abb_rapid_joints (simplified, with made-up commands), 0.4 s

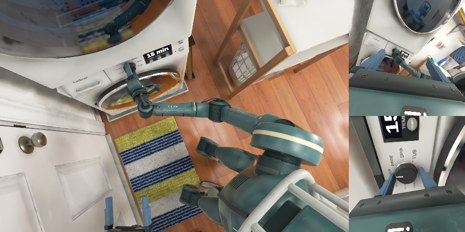R joints 31 13 -27 74 -47 -72 -23, 639 -342 768, 65 -72 -26, -30 8 -95, 63. L joints 25 14 5 132 -103 79 4, 422 93 1044, 44 -90 -7, -82 -43 38, 110. Torso joints 279. Camera 353 -107 1659, 4 -12 -99, -94 -34 1
T_ROB_R: MoveAbsJ [31.0,13.4,-26.5,74.0,-47.0,-71.8,-22.7], v10, fine, tool0;
T_ROB_R: g_MoveTo 62.7;
T_ROB_L: MoveAbsJ [25.3,13.9,4.8,132.0,-102.7,78.7,4.4], v10, fine, tool0;
T_ROB_L: g_MoveTo 110.0;
Set_torso [279.1];

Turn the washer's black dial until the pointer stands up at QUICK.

T_ROB_R: MoveAbsJ [30.5,13.1,-26.7,75.5,-46.9,-73.1,-23.9], v20, fine, tool0;
T_ROB_R: g_MoveTo 74.0;
